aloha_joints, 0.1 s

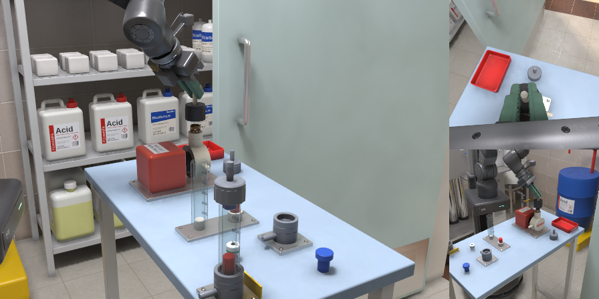R joints -10 22 96 42 31 118, 575 131 221, 50 44 -75, 66 -75 1, 10. Torso joints 502. Camera 419 -1001 470, 19 93 -32, 98 -19 1
[-0.181, 0.378, 1.673, 0.731, 0.541, 2.068, 0.09, 0.502]

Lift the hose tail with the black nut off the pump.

[-0.172, 0.366, 1.668, 0.720, 0.559, 2.076, 0.01, 0.502]
